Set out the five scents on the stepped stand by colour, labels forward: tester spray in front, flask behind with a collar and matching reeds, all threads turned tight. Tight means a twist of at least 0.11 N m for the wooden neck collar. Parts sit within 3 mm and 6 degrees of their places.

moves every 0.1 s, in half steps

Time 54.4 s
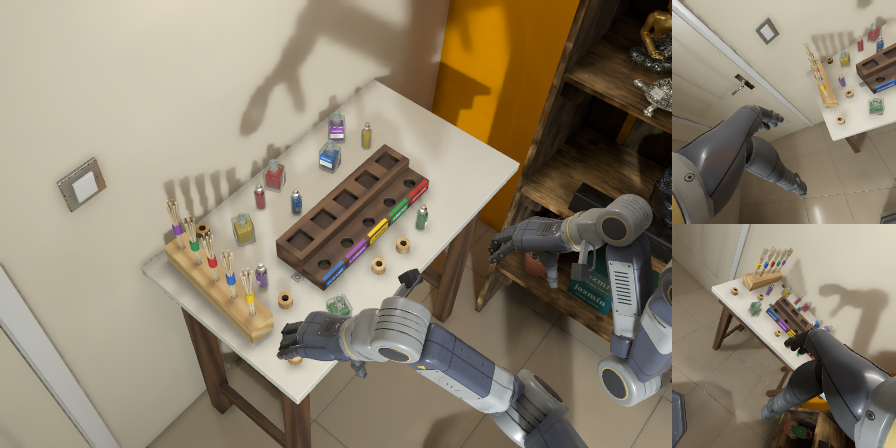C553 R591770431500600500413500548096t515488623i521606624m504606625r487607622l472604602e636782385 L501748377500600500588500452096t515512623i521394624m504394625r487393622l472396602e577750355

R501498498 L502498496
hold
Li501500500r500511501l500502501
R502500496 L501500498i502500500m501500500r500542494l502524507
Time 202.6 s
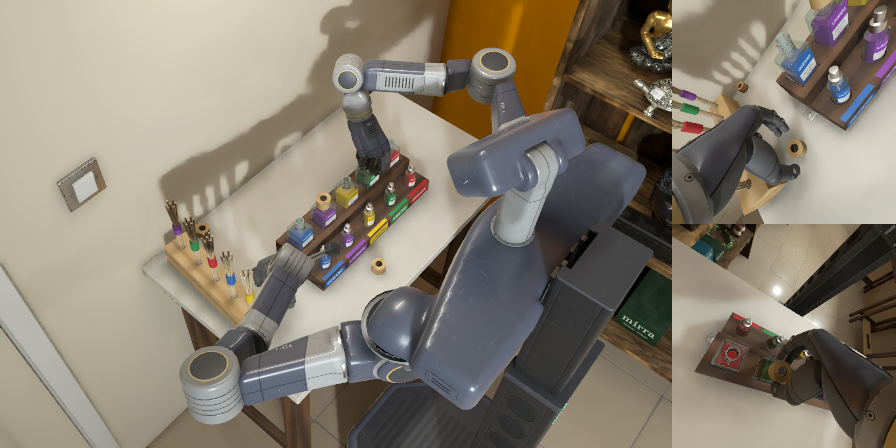C553 R525807532486597517562523425035t515522624i524572625m506572625r490540566l479539560e588749538 L477829454507599487548486414055t515488625i524418626m506418625r490460566l479461559e458755366

hold
Rt500503500i500497500m500496500
Rt500501500i500497500m500496500
Rt500499500i500497500m500499500
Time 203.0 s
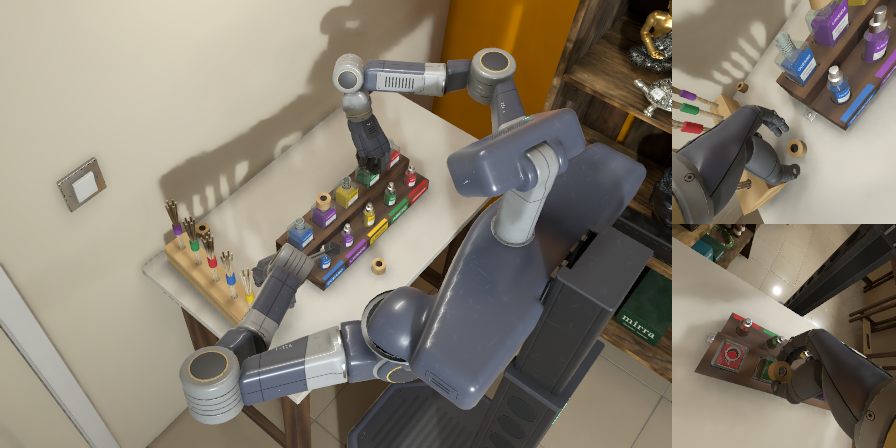C553 R525807532486597517562523425030t515524624i524569625m506568625r490540566l479539560e588749538 L477829454507599487548486414055t515488625i524418626m506418625r490460566l479461559e458755366

Rt500502499i500501500
Rt501512498i499498500m500497499r500500498l500501498
Rt502520495i499494498m500493497r500500497l501500497
Rt502521494i499490497m499490496l501501497
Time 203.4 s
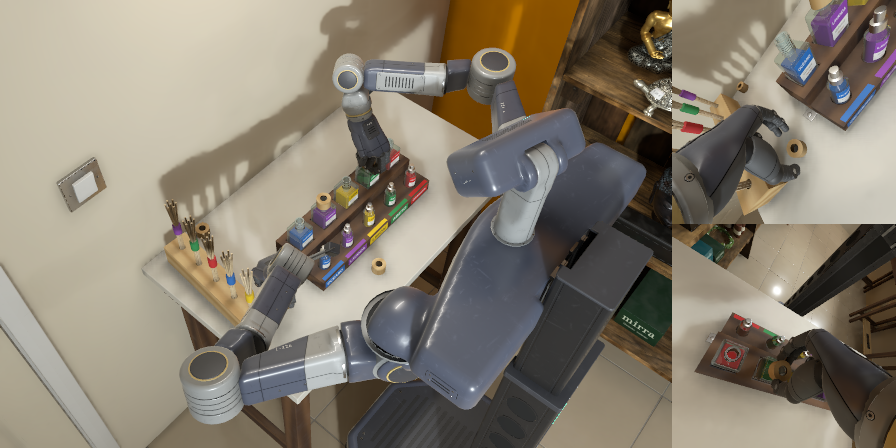C553 R525807532486597517562522425027t515527624i524569625m506568625r490540564l479539558e588749538 L477829454507599487548486414055t515488625i524418626m506418625r490460566l479461559e458755366

R501500498500506500500t502520494i499489497m499489496r500500497l501501497
R501500498500522500500r500500497e506498501
R499500497500546500500l500500498
R498502499500576500500r500500497l500500498e529508504
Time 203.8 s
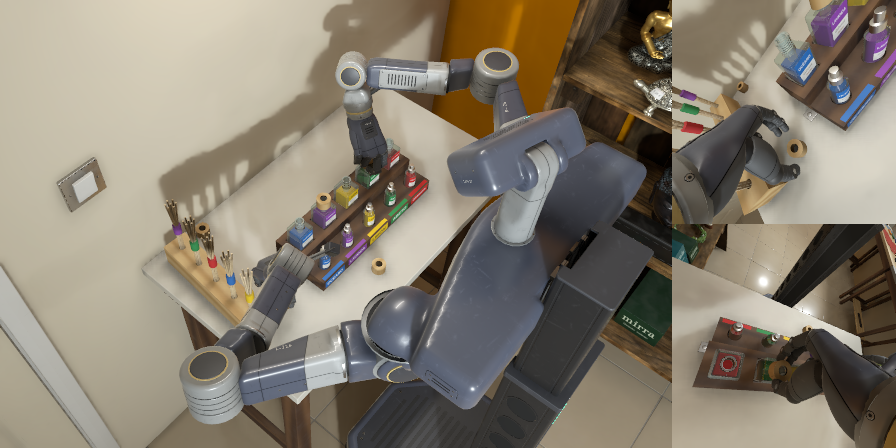C553 R525807532491598520540522411026t515527624i524568625m506567625r490540561l479540555e589749539 L477829454507599487548486414055t515488625i524418626m506418625r490460566l479461559e458754366

R498502499501596503500
R498502499502604501500i498491498r500501497l500501498e556504502
R500502500500608500500
R499502502500608500500e560490497
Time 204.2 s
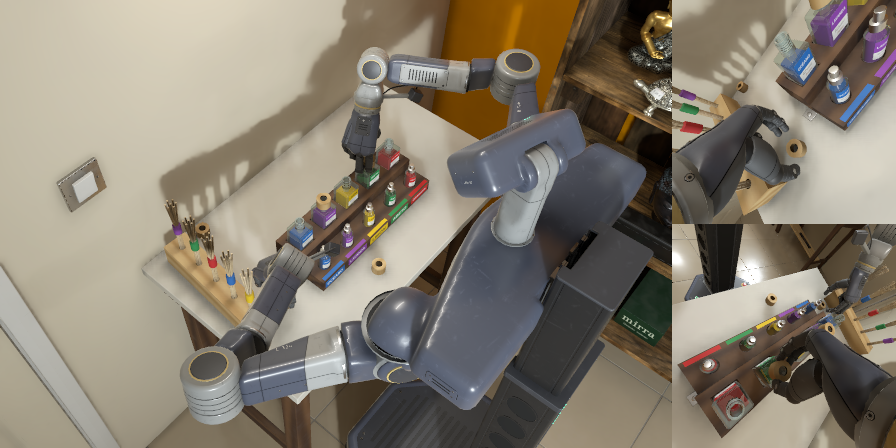C553 R525807532508597521464522409026t515526624i524568625m505567624r490541558l478541553e600750539 L478829454507599487548486414055t515488625i524418626m506418625r490460566l479461559e458755366

R499502502500608500500t502520494r500501498l500501498
R501502503502608501500e556474491
R501502503502604501500
R501502503500600500500e533458488
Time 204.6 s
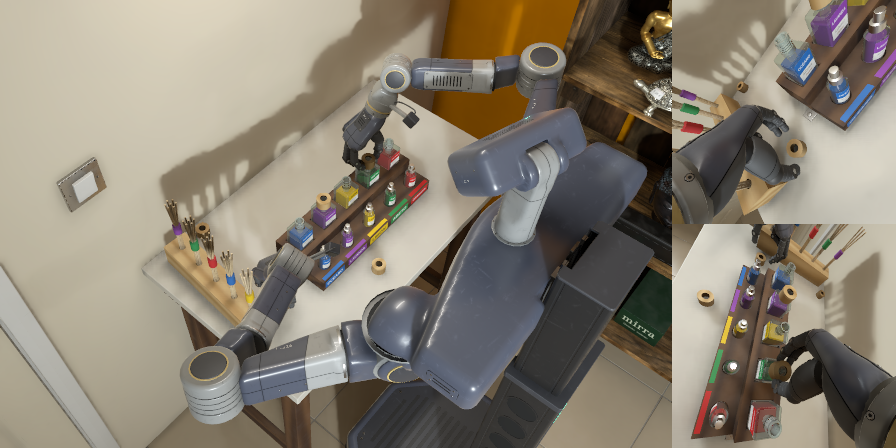C553 R525807532521598508410522463026t515526624i524568625m505567624r490542556l478542551e612744537 L478829454507599487548486414055t515488625i524418626m506418625r490460566l479461559e458755366

R503502503500596500500e524470491
R504502502501592498500e515492496
R504502502501592498500e503498499
R504502502501594498500e490500502
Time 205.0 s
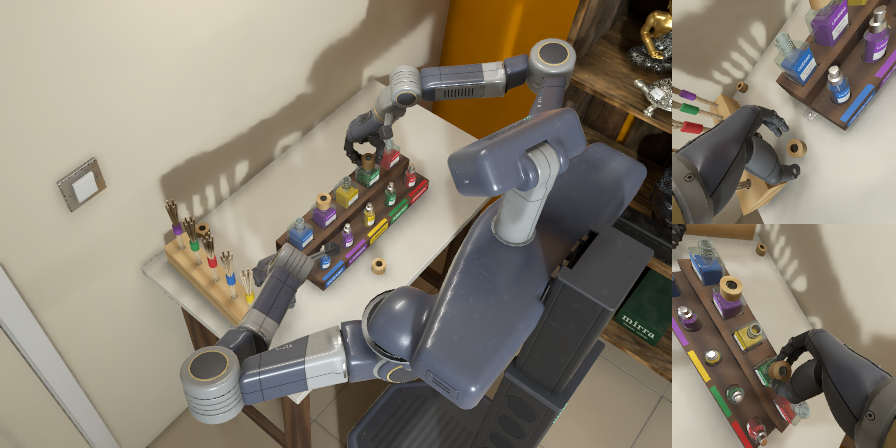C553 R525807532521597492408522532026t515526624i524568625m505567624r490542556l478542551e616740536 L477829454507599487548486414055t515488625i524418626m506418625r490460566l479461559e458755367

R506504501501596498500e482504506
R506504501501600498500e470508509
R506504501501604498500
R507504499499606497500e440486507
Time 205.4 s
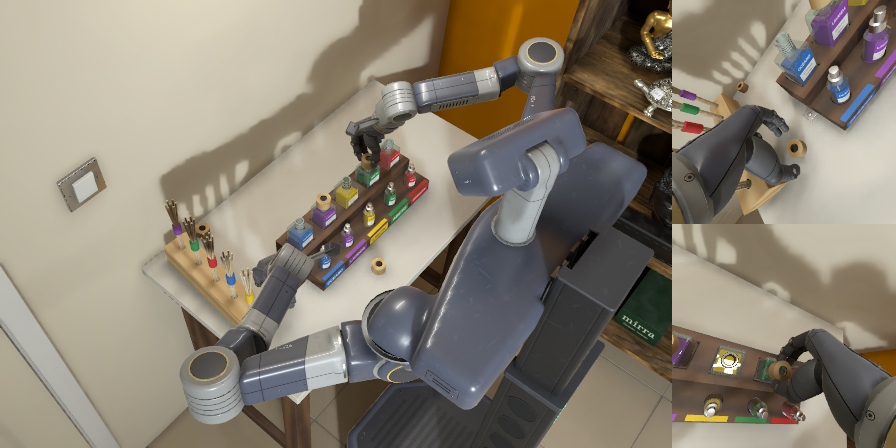C553 R525808532509598480456522587026t515526624i524568625m505567624r490542556l478542551e611741537 L478829454507599487548486414055t515488625i524418626m506418625r490460566l479461559e458754367

R507504499499608497500
R508504497499608497500e429492502
R508504497499606497500e431488499
R509504495499588497500
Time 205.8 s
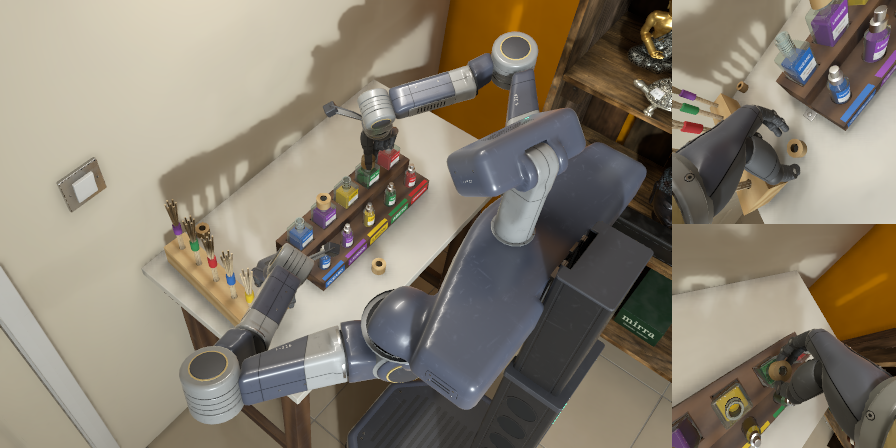C553 R525808532491597479531522592025t509527623i524567625m506568625r490542556l478542551e597738538 L477829454507599487548486414055t515488625i524418626m506418625r490460566l479461559e457755367

R504502495499562497500
R503502497499536497500t510519495i498490497m500490497r499501500
hold
Rt513519495
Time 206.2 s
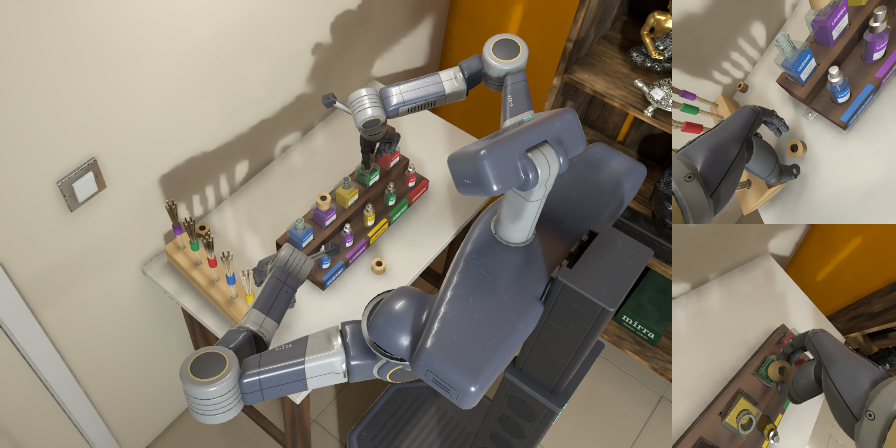C553 R525808532487598482551522583024t508528623i524567625m506566625r490543556l478542551e592739538 L478829454507599487548486414055t515488625i524418626m506418625r490460566l479461559e458754367

hold
Rt512518495 Lt500497500i500501500m500501500
Rt506509498i499495499m500496499 L502504501t500489500i500509500m500510500
Rt499500500i500501500m500501500 L504510502t500486500i500512500m500512500
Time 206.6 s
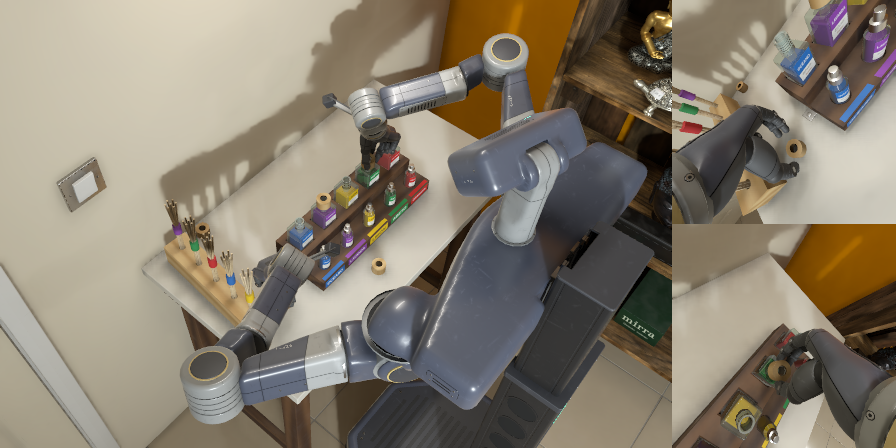C553 R526808532488598482551522583025t509527623i524568625m506566625r490543556l478542551e592739538 L478830454507599487548486414044t515482625i524423626m506423626r490460566l479461559e457755367

Rt499499500i500502500m500502500 L504518500t500488500i500512500m500512500
Rt500497500i500503500m500503500 L503526499t500498499i500502499m500502499
Rt501496500i500503500m500504500 L501526498503500499500t501492498i500505499m500505499r500500499l500500499
Ri500503500m500504500 L501520498t500498500i500502500m500502500r499500500l500501500
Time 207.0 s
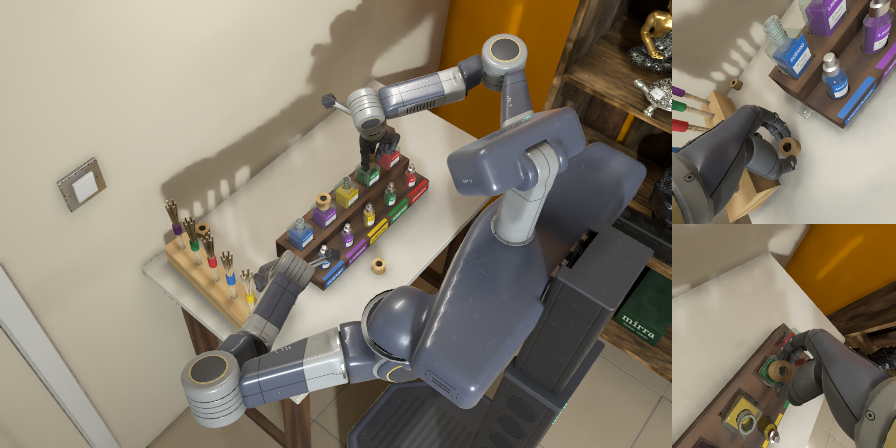C553 R525808532488597481551522583033t509523623i525571625m506570625r490543556l478542551e592739538 L478835454507599488548486413028t515474624i524431625m506431625r490460565l479461559e458759367

Rt502497500r500499502l500499501 L503512499t501492498i500506499m500505499r500500499l500500499
Rt504498500m500502500l500498504 Lt501486497i499507499m500507498r500500497l501500497
Rt504498501r500498506l501497504 Lt501483495i499508498m500508497
Rt504499501m500501501r500499504l501499505 Lr500500497
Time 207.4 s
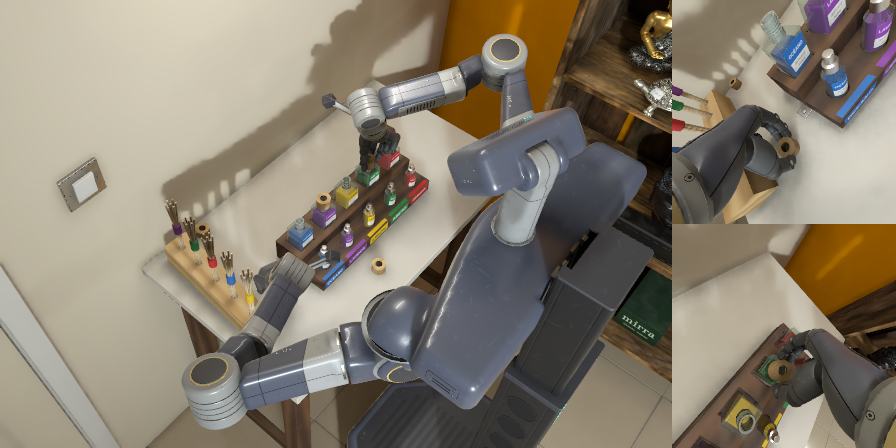C553 R525808532488597481551522583038t512520624i525573625m506573625r490541560l478539555e592739538 L478836455507599489548486413026t515473624i524433625m506432625r490460563l479461556e458760367

Ri499501501 Lt502483495r500500497l500500498
Rr500500502l500500503 Ll500500498
Ri499500500r500500502l501499502 Lr500500497l500499498
Rr500500502l500500502
Rr500500502 Lt502484496r500499497l500499498
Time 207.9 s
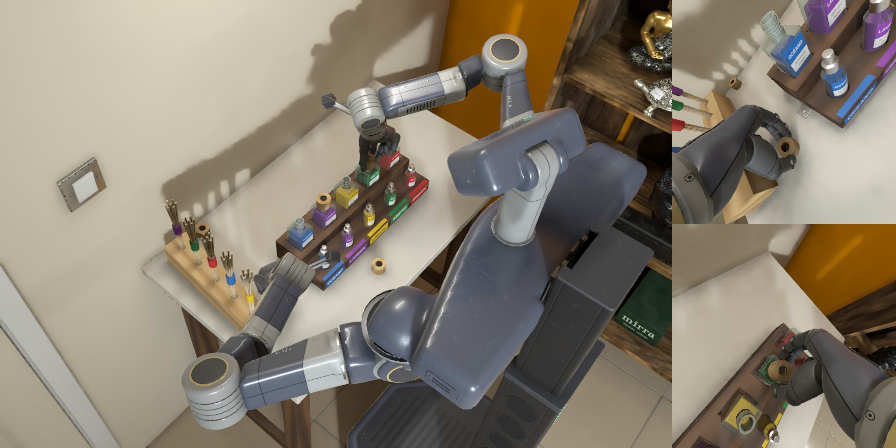C553 R525808532488597481551522583038t514520624i523573625m506573626r490541564l479539558e592739538 L478836455507599489548487413025t515473624i524433625m506432625r490460559l479460554e458760367

Rr500500502l500500501
hold
R503500499r500500501 Lr499499499l500499499
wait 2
R503488499t501495500i500505500m500505500e499488497 Lr500499499l500499499
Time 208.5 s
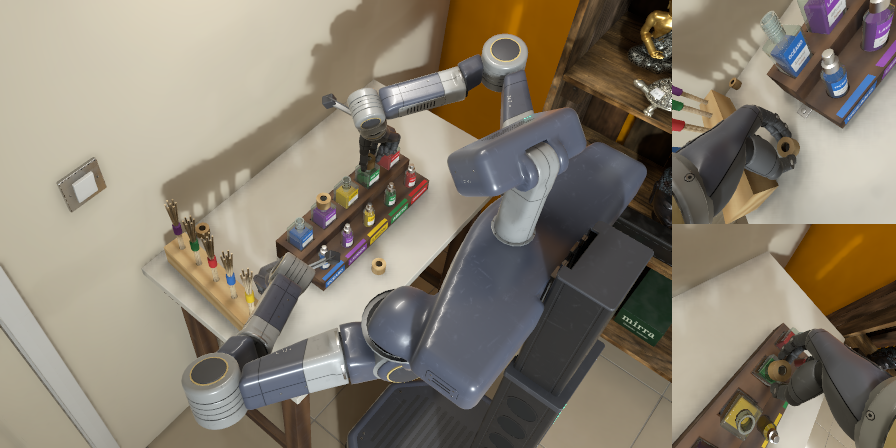C553 R526808532488597481551522583038t514520624i523573625m506573626r490541566l478539559e592739538 L478836455507599489548486413026t515473624i524433625m506432625r490458557l478459552e458760367

R501474498t501491500i500509500m500509500e502480496
R502454496500498500500e503486497
R503440493500492500500e508502501 L502496501500498500500
R509448478500476500500e514512504 L502476505500492500500
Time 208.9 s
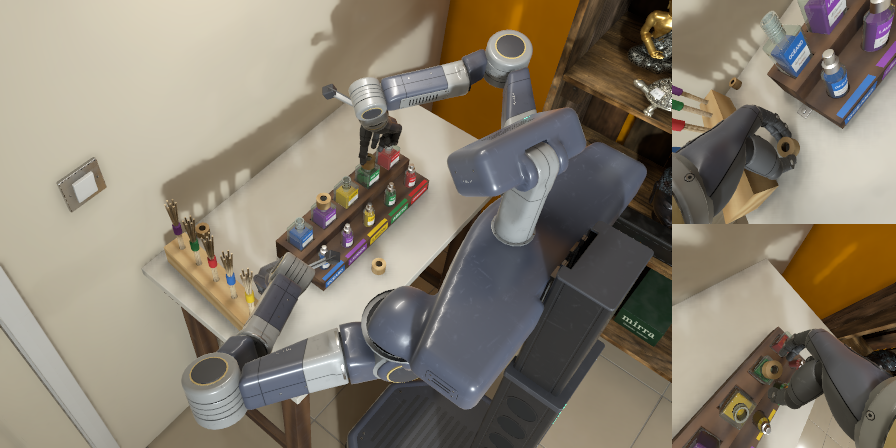C553 R526799531489597481549522584055t515512624i523582625m506582626r490541566l478539559e593737537 L478835455507599488549486414026t515473624i524433625m506432625r490458556l478458551e458760367

R516466463500460500500e520516504 L503448512500484500500
R521488450503442499500 L508422523500468500500
R524504439503430499500 L511406535498454499500e487462571
R525510432502426501500 L512396542498446499500e492448590
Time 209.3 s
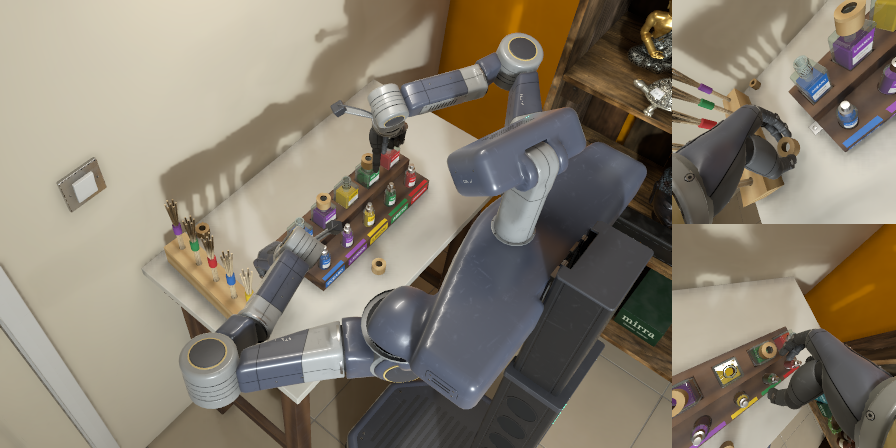C553 R530795521498598479510521597056t515512624i523582625m506582626r490541566l478539559e599739538 L479820460510599490567486427026t515473624i524433625m506432625r490458556l478458551e456754376

R525512430502424501500 L513392547500442500500e500448598
R525514430502424501500 L512404549500438500500e511450607
R527512431502424501500 L514420549498434499500
R527512431502424501500 L517448553498430499500e530460613
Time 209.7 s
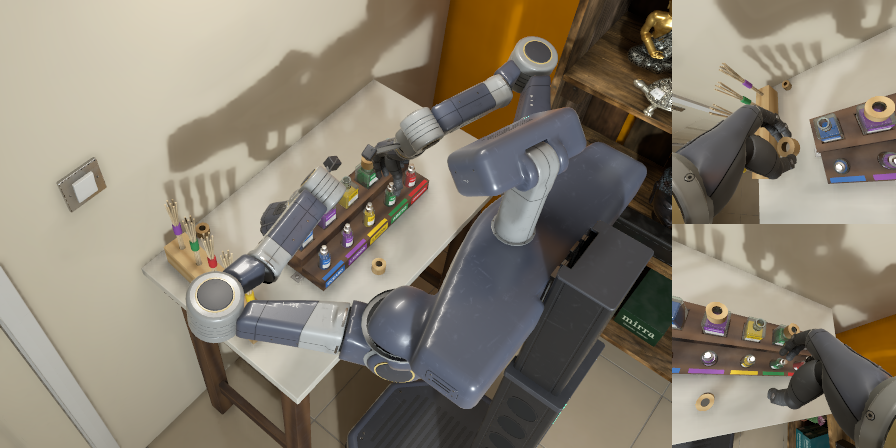C553 R536798506509598483454519587056t515512624i523582625m506582626r490541566l478539559e607742538 L482799471514599496593485467026t515473624i524433625m506432625r490458556l478458551e457743398

R524514430503424503500 L518476555500426500500e541454609
R516522431501424503500 L514500554499428502500e547458598
R507536433501424503500 L512516549499436502500e548474586
R487556438501426503500 L508522536500454500500e538486560
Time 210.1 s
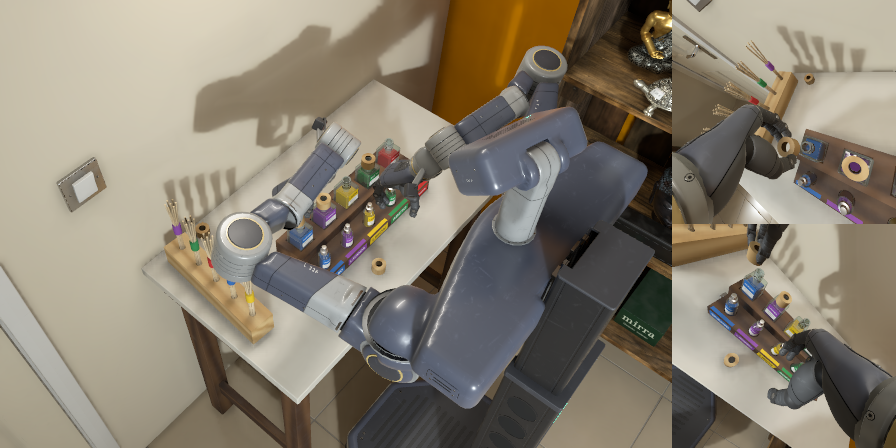C553 R540804491514599492413516546056t515512624i523582625m506582626r490541566l478539559e613748538 L485798484514599502597486519026t515473624i524433625m506432625r490458556l478458551e467735420

R473572441501426503500 L505520519500470500500e522500535
R464582446501432503500 L499512506502486501500e510504517
R464584452501440503500
R474572465499456502500
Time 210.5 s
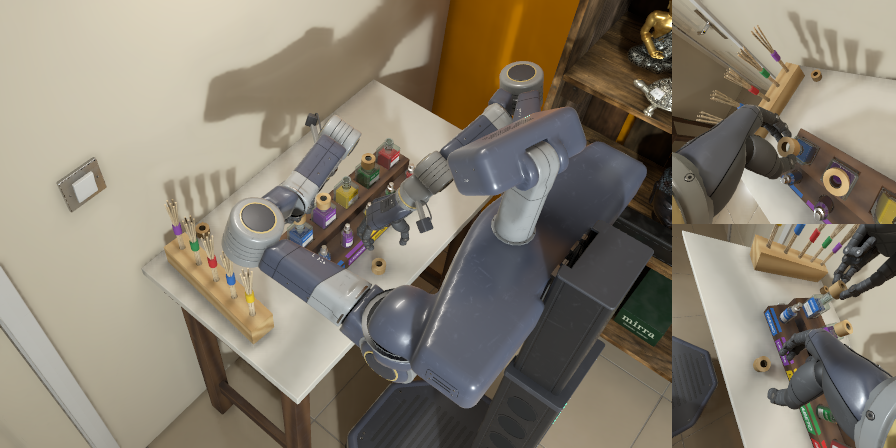C553 R533821480514599501401514496056t515511624i523582625m506582626r490541566l478539559e604759539 L485801487513599505593486533026t515473624i524433625m506432625r490458556l478458551e470734425

R484554480499474502500e477524497
R493530491499488502500 L503498497500500500500
hold
hold
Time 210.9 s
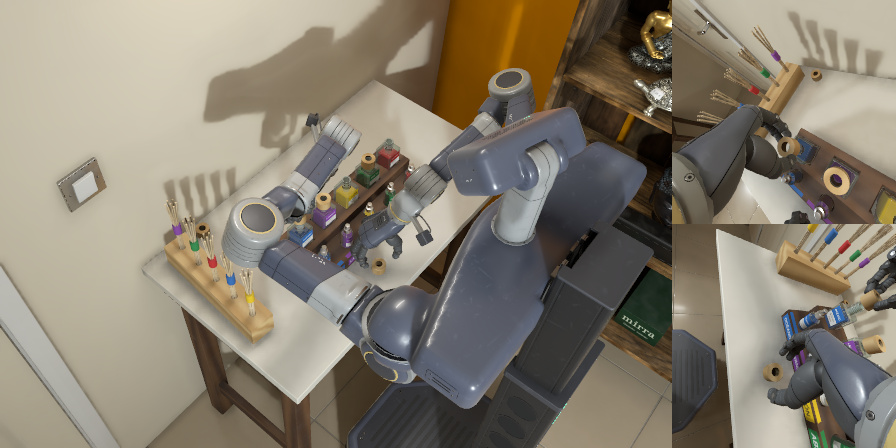C553 R531829477513599502402513483056t515511624i523582625m506582626r490541566l478539559e602763539 L486800487513599505594486533026t515473624i524433625m506432625r490458556l478458551e470734425

hold
R501500498
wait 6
L501500498503500499500
L502502496504500500500
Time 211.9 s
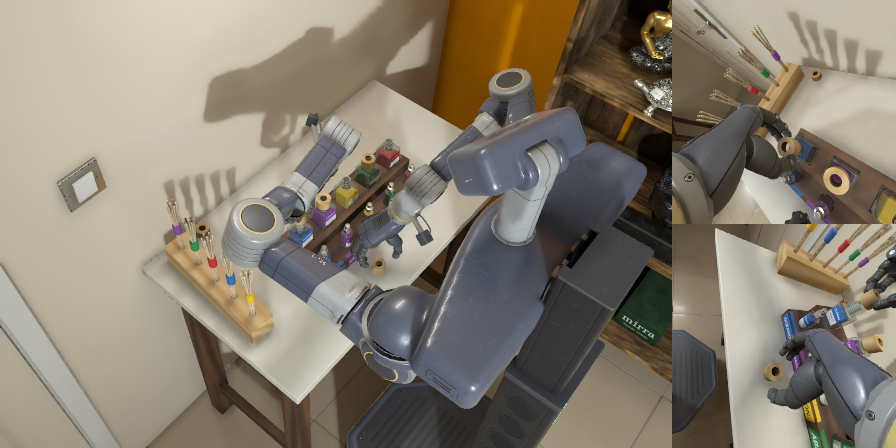C553 R531829477513599502402513484056t515511624i523582625m506582626r490541566l478539559e602763539 L486801487513599505593486532026t515473624i524433625m506432625r490458556l478458551e470734424

L502506496
L501512498
L501518498
L501520498
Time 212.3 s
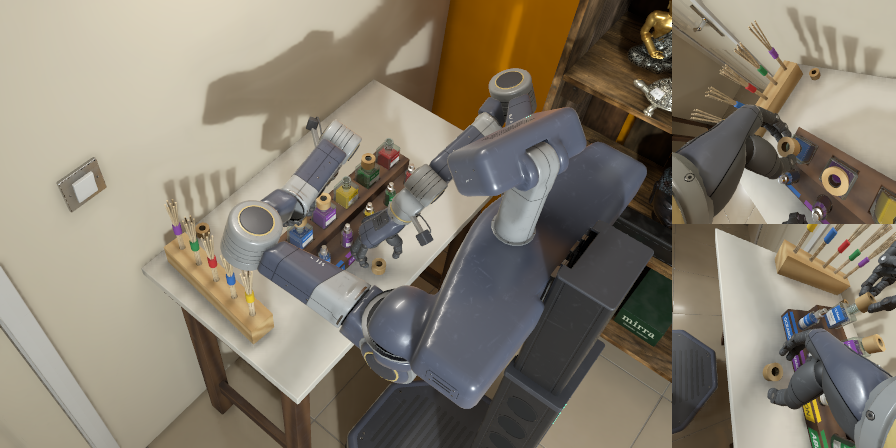C553 R531829477513599502402513484056t515511624i523582625m506582626r490541566l478539559e602763539 L486803487513599507593485532026t515473624i524433625m506432625r490458556l478458551e470736424

L501514498
L502508496
L502504496
hold
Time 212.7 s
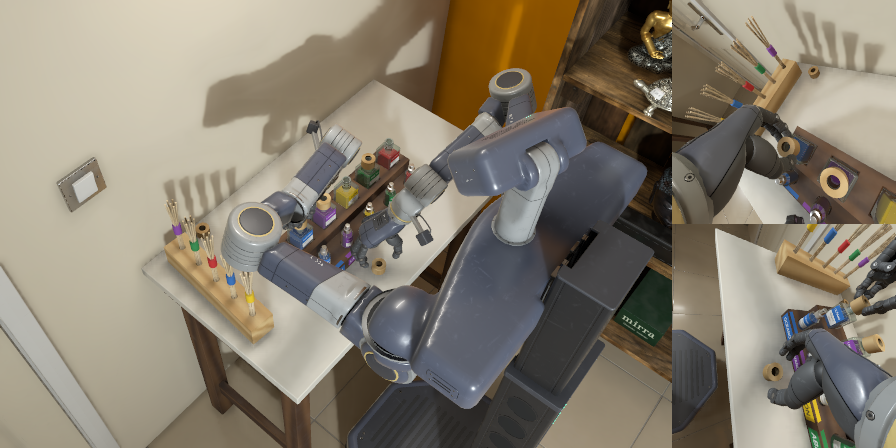C553 R531829477513599502402513484056t515511624i523582625m506582626r490541566l478539559e602763539 L486805487513599507594486532026t516473624i524433625m507432625r490458556l478458551e469737425

hold
L499504497500516500500t501480494i498509498m499509498r500499500
L499504497500536500500m499509497e492490483
L500502500502562501500t501479493
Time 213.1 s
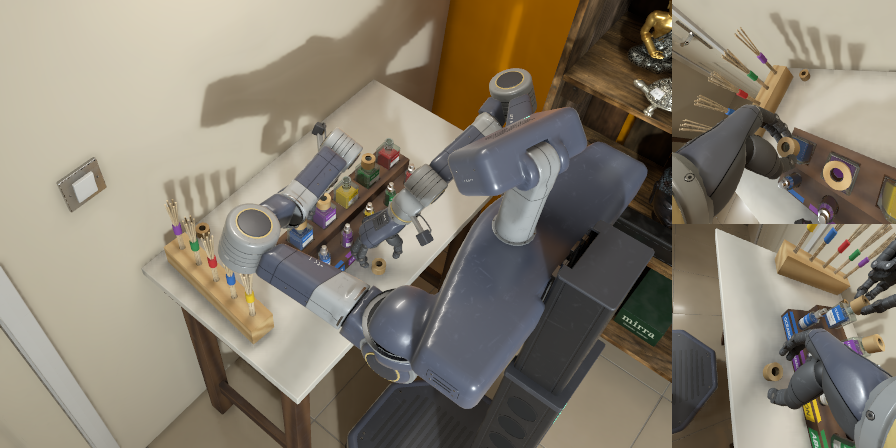C553 R531829477513599502402513484056t515511624i523582625m506582626r490541566l478539559e602763539 L486805487514599504598486514025t516473624i523433625m506433625r490457556l478458551e469736423

L500504500500588500500
L500504500501600498500i499510497e467496434
L500504500501602498500t501480494
L501504498500604500500e471510426
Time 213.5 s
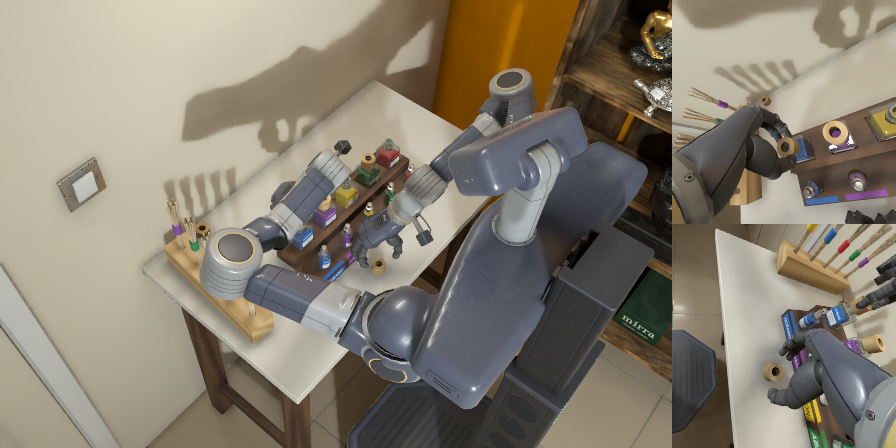C553 R531829477513599502402513484056t515511624i523582625m506582626r490541566l478539559e602763539 L486805487513599493581485443025t515473624i524434625m505433625r490457556l478458551e462735410

L501502498502604501500
L500502500502598501500e478530440
L502502501501594498500
L503504499501592498500e487542468
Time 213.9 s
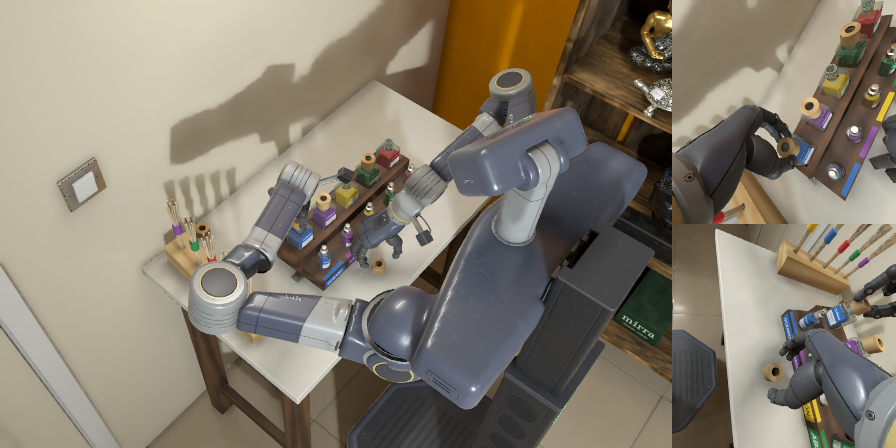C553 R531829477513599502402513484056t515511624i523582625m506582626r490541566l478539559e602763539 L486806487506599486522485404025t515473624i524434625m505433624r490457556l478458551e458741397

L503502499503590499500
L503502499502590501500
L503502499502592501500e501556513
L503502499500594500500
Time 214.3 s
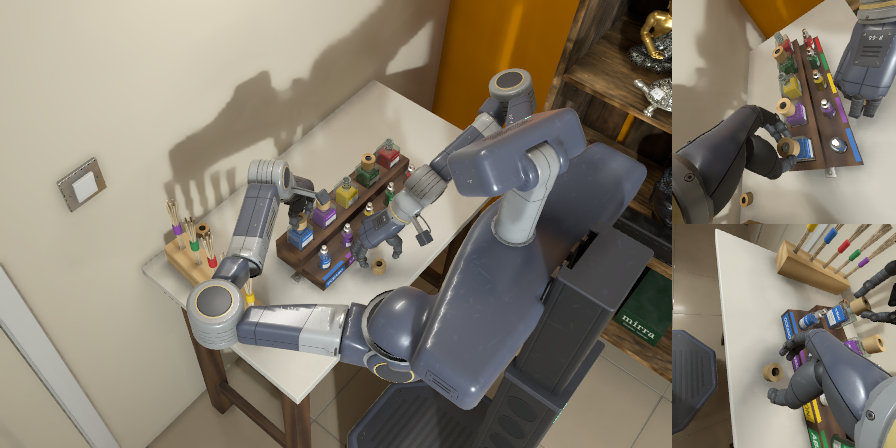C553 R531829477513599502402513484056t515511624i523582625m506582626r490541566l478539559e602763539 L486806487496599486455486412025t515473624i524434625m505433624r490457556l478458551e456751396

L503502499500600500500e510538548
L503504499501604498500
L503504497501604498500e521516568
L503504497500604500500
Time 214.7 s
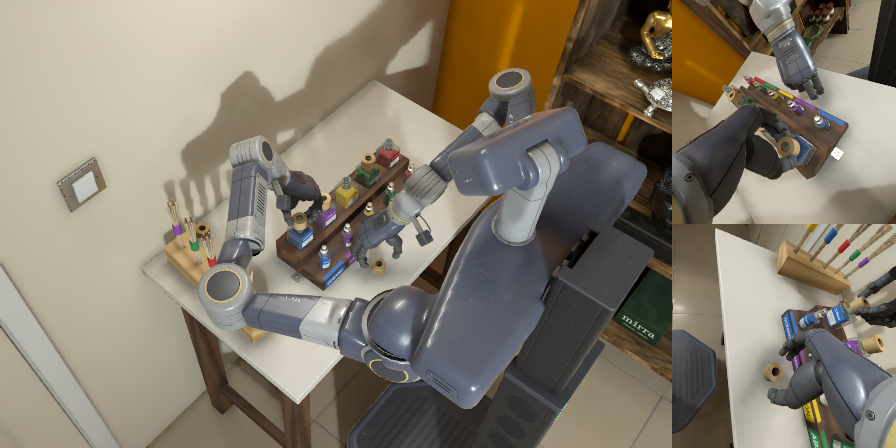C553 R531829477513599502402513484056t515511624i523582625m506582626r490541566l478539559e602762539 L486806487488599493406486468025t516473624i524433625m505433624r490457556l478458551e459757408

L503502497500604500500e532496577
L502504496500604500500t500479494m501508498
L502504496500604500500e539486571
L502502496500592500500
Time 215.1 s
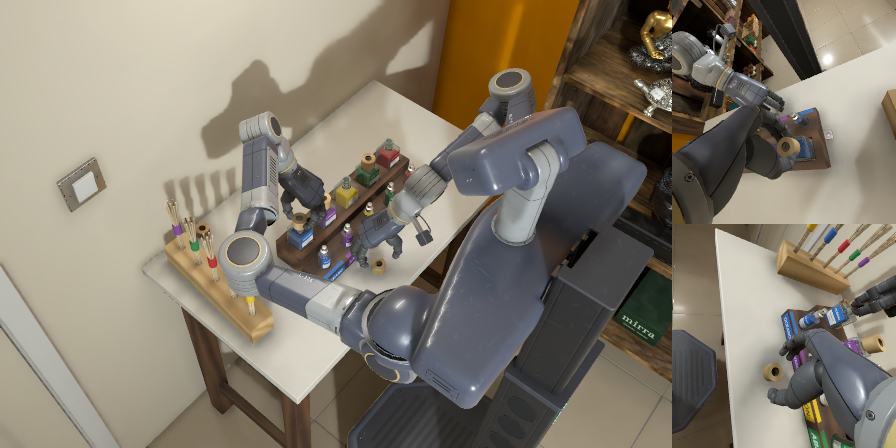C553 R531829477513599502402513484056t515511624i523582625m506582626r490541566l478539559e602763539 L486806487487599504411487543025t515473624i524433625m506433625r490457556l478458551e467755423

L502502496500566500500
L502502496500540500500
L502502496499520502500
hold
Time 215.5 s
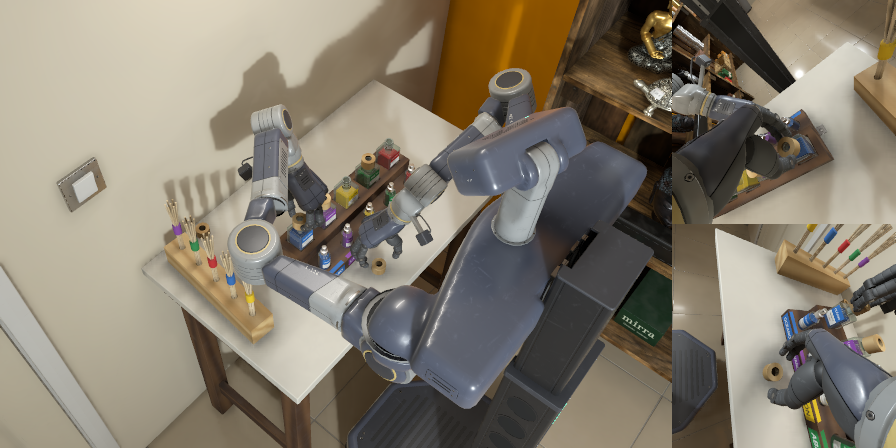C553 R531829477513599502402513484056t515511624i523582625m506582626r490541566l478539559e602763539 L486806487488599507425486565025t515473624i524433625m506433625r490457556l478458551e470754429

hold
L501504498t500487497i499505499m500505499
Lt500498500i500501500m500501500
Lt500501500i500499500m500499500
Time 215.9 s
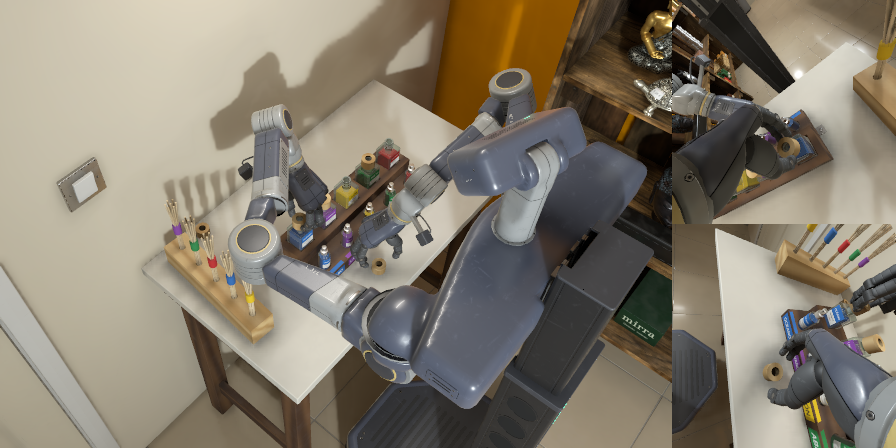C553 R531829477513599502402513484056t515511624i523582625m506582626r490541566l478539559e602763539 L486806487488599507425486565026t515474624i524433625m506433625r490457556l478458551e470754429

L503500499500496500500t500502500i500497500m500497500
L501500498500482500500t500503500i500496500m500496500e495498496
L501498498502464501500t500506500i500493500m500494500r500501501l500501501
L501498498502434501500t500506500m500494500r500500503l501502504
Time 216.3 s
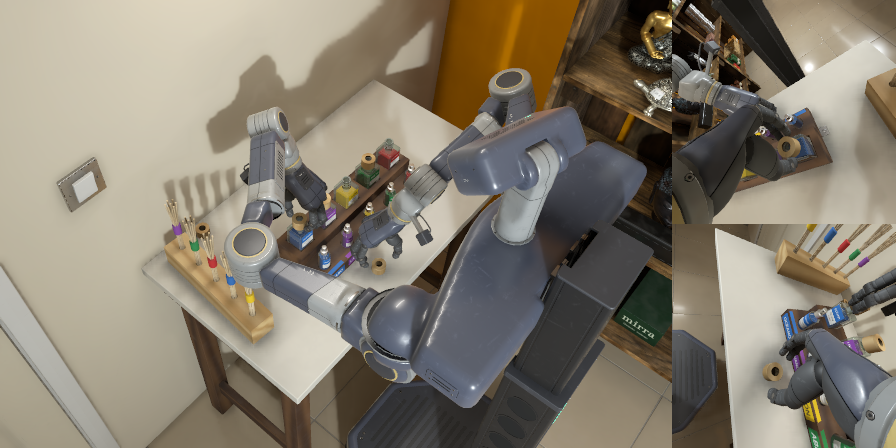C553 R531829477513599502402513484056t515511624i523582625m506582626r490541566l478539559e602763539 L486806487486599505413486548037t515479625i524427625m507427625r490458557l478458551e469754427

L501500498502408501500t500504500m500496500r500501504l500501503e466514446
L501500498502398501500r500503504l501502505
L501498498501396503500r500502506l500500503e466506431
L500498500501394503500l500500503
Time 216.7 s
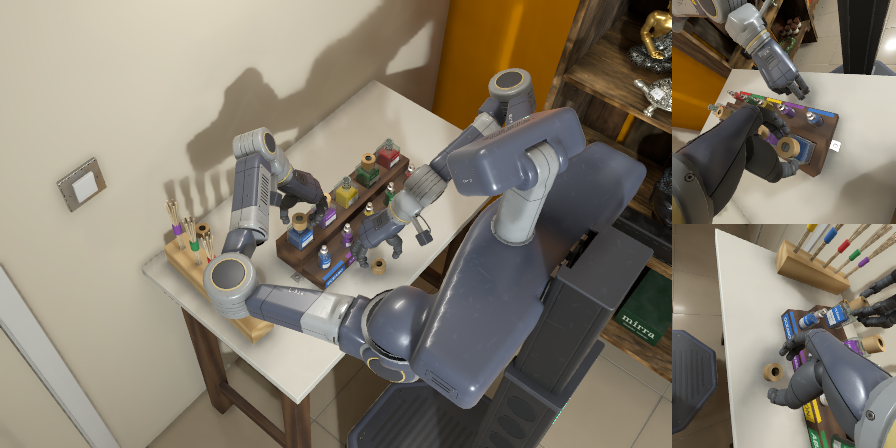C553 R531829477513599502402513484056t515511624i523582625m506582626r490541566l478539559e602763539 L486806487485599493405483473043t515482625i524425625m507425625r490460563l478460557e461757413

L500498500499394502500l500500502e475488431
L500498500500394500500r500500502
L498498499499394502500e487466449
L498498499499400502500l501500501
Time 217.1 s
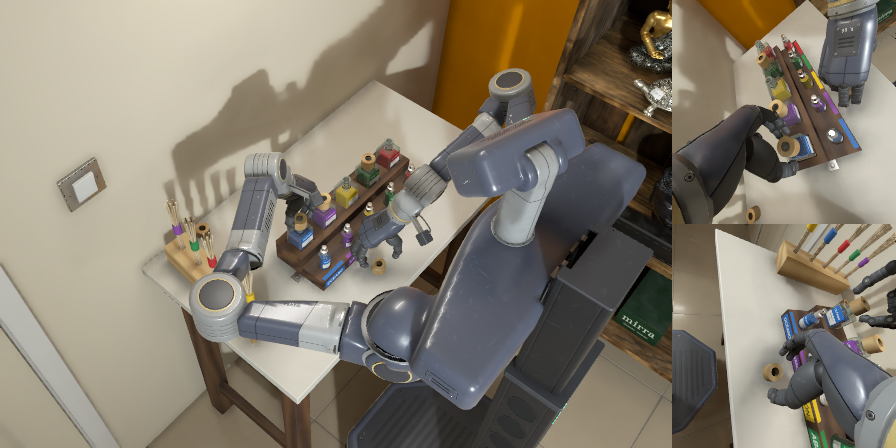C553 R531829477513599502402513484056t515511624i523582625m506582626r490541566l478539559e602763539 L486806487493598483455482413043t515482625i524425625m507424625r490460566l478460558e457752399

L500500500500406500500e500450485
L500500500498406499500
L501500498498406499500l500501501
L501500498498404499500e515448526
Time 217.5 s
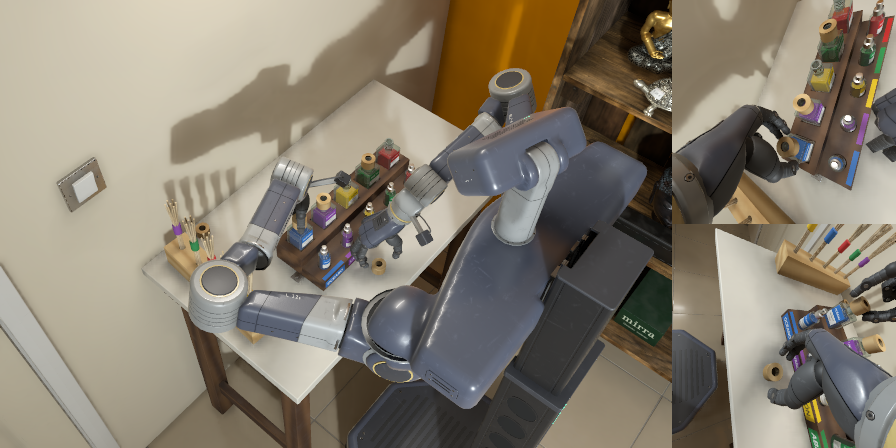C553 R531829477513599502402513484056t515511624i523582625m506582626r490541566l478539559e602763539 L486806487506598482523481405043t515482625i524425625m507424625r490460566l479461559e458741398

L498498499498400499500
L499498497498398499500
L499500497498396499500e525478559
L499500497499394497500
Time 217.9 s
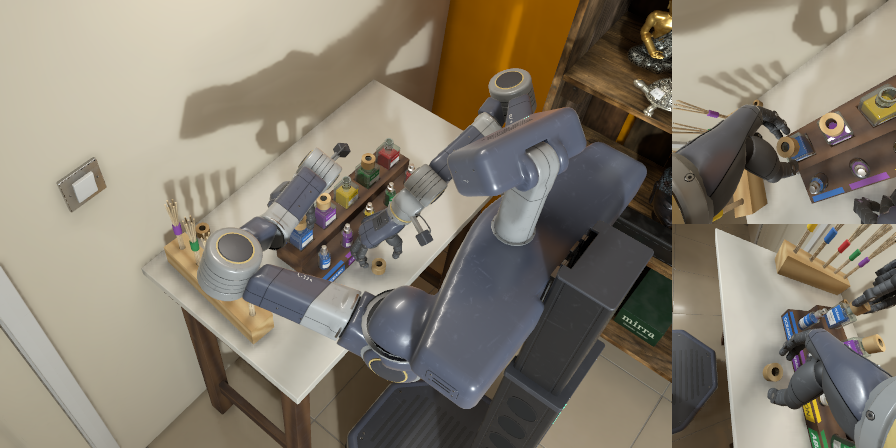C553 R531829477513599502402513484056t515511624i523582625m506582626r490541566l478539559e602763539 L486806487518598490584480449043t515482625i524425625m507424625r490460566l479461560e462733408

L500500496499392497500e528494562
L501500494497394497500
L502498494499396497500e526508552
L502500494499408497500
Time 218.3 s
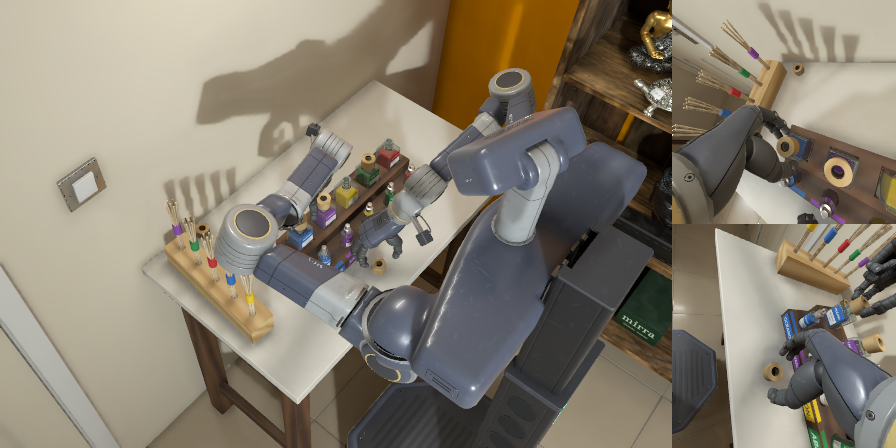C553 R531829477513599502402513484056t515511624i523582625m506582626r490541566l478539559e602763539 L486806487522597506594477525043t515482625i524425625m507424625r490460566l479461560e468733420

L502500496498434499500
L502500496500462500500e510504517
L501498498500484500500
hold
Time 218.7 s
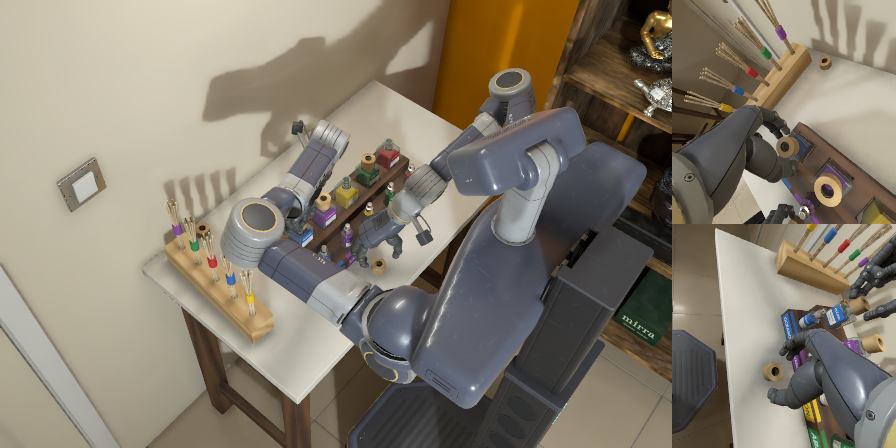C553 R531829477513599502402513484056t515511624i523582625m506582626r490541566l478539559e602763539 L486806487520597511585478548043t515482625i524425625m507424625r490460566l479461560e470734424

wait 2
Lt500494500i499504500m500505500
hold
Li500504500m500505500
Lt500495500i500504500m500505500
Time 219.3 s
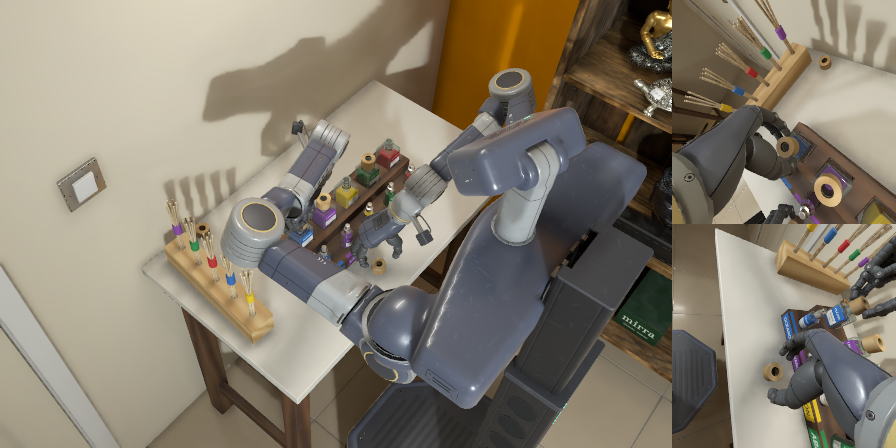C553 R531829477513599502402513484056t515511624i523582625m506582626r490541566l478539559e602763539 L486806487520597511585478548033t515477625i523429625m507429625r490460566l479461560e470734424

Lt500496500i500504500m500505500
Lt500495500i500504500m499500500
Lt500496499i500501500m500502499
Lt501488497i499504499m500506498r500500498l500499498
Lt502481494i499508498m500510497r500500497l501500497
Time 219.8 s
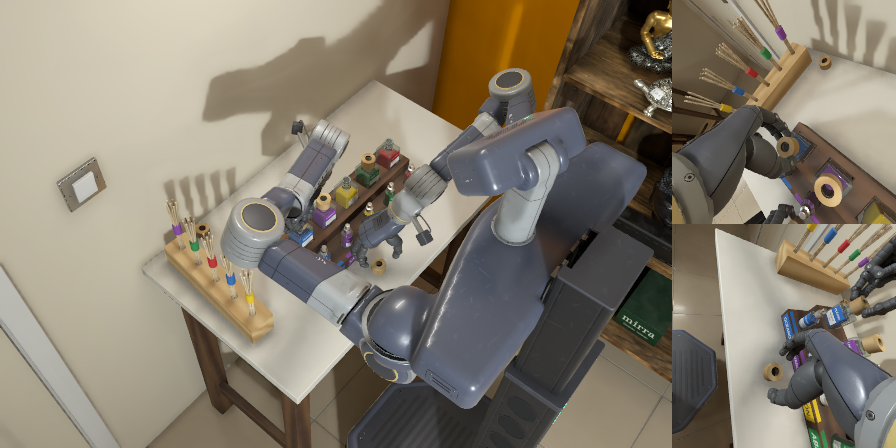C553 R531829477513599502402513484056t515511624i523582625m506582626r490541566l478539559e602763539 L486806487520597511585478548029t515474625i524431625m506431625r490460566l479461559e470734424

Lt502479493i499510497m499511496l501500497
L501500498500508500500t502479493i499511497m499512496r500500497l501499497
L501500498501524498500r500500497l501500497
L500500500503550499500l500500498
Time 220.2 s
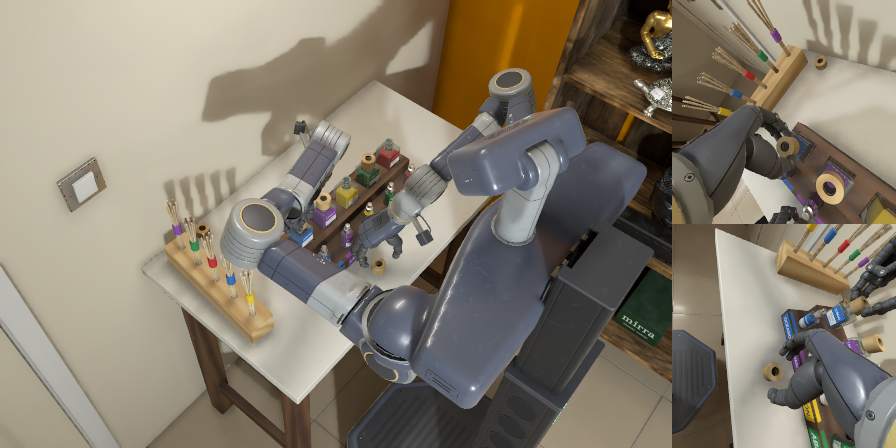C553 R531829477513599502402513484056t515511624i523582625m506582626r490541566l478539559e602763539 L486806487521597509589477540027t516473624i524431625m506432625r490460561l479460555e470734424

L500500500503580499500t501479494r500500497l500500498e482492466
L500502500500598500500
L502502501500606500500t500479494r500499497l500499498e474496448
L502502501501608498500
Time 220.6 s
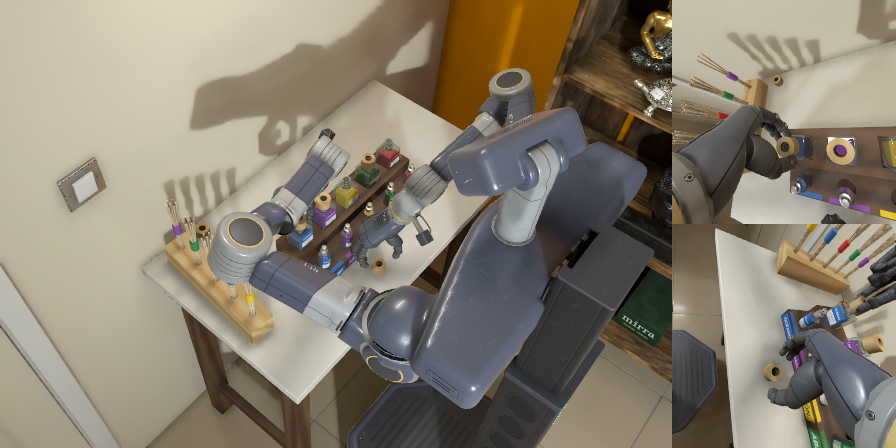C553 R531829477513599502402513484056t515511624i523582625m506582626r490541566l478539559e602763539 L486807487522597493594477473027t516474624i524432625m505432625r491460559l479460553e465732414

L504502502501608498500e472514443
L504502502501608498500m501510497r499499499l500499499
L504502500501606498500e477534453
L504502500503602499500
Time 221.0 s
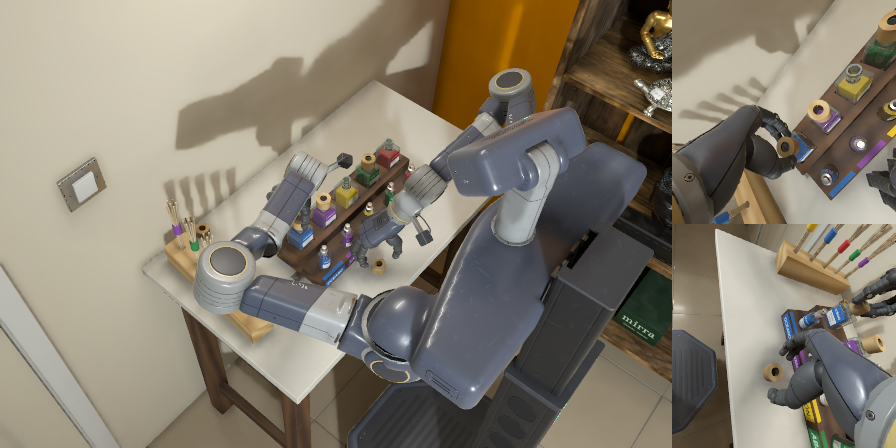C553 R531829477513599502402513484056t515511624i523582625m506582626r490541566l478539559e602763539 L486807487512597480552477418027t515474624i524432625m506432625r490459557l478459552e460737403

L504502500502600501500r500499499l500499499e486544477
L505502498500598500500
L503502497498598499500e495550502
L503502497498600499500
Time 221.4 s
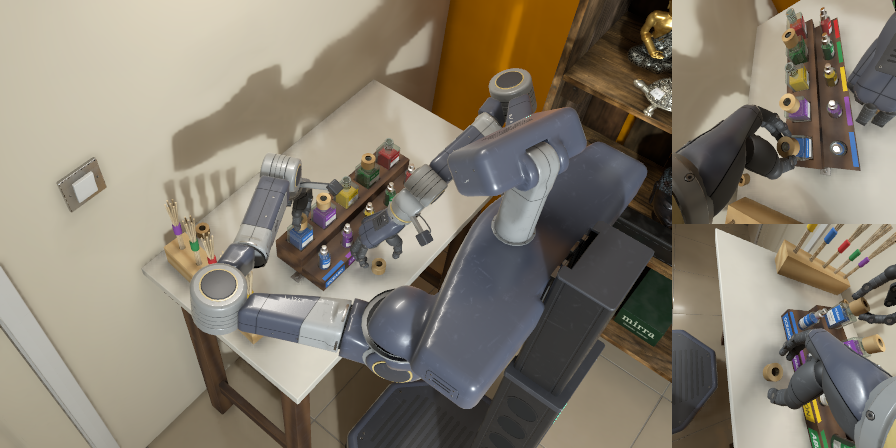C553 R531829477513599502402513484056t515511624i523582625m506582626r490541566l478539559e602763539 L486807487493597479472478407027t515474624i524432625m507432625r490458556l478458551e457747400

L504502495500604500500e507542534
L504502495500606500500
L504502495500608500500e516522550
L503502493500610500500
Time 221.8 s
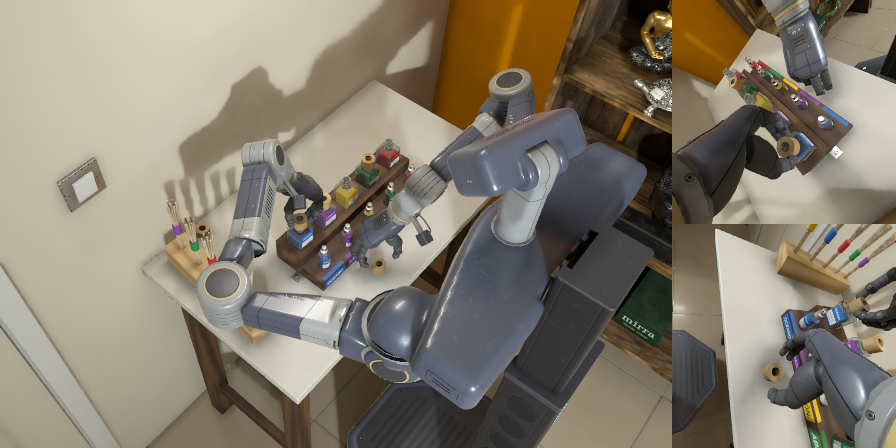C553 R531829477513599502402513484056t515511624i523582625m506582626r490541566l478539559e602763539 L486807487480598491413478455027t515474624i524432625m507432625r490458556l478458551e459754408

L501502494499610502500e525504563
L501502494497610501500
L501502494499608502500e531494561
L501502494499604502500
